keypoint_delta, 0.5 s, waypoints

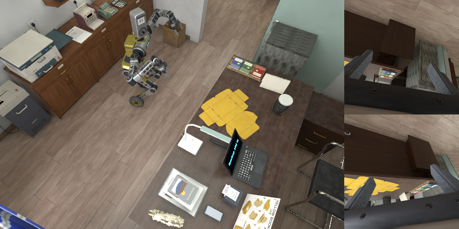R -36 1573 1428, 59 81 5, -9 0 100, 110. L 85 1573 2029, 54 81 -24, 40 0 92, 110. Base. Camera 2540, 0 86 51, 100 0 0

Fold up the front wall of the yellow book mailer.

R500500500 L500500500 B635505539
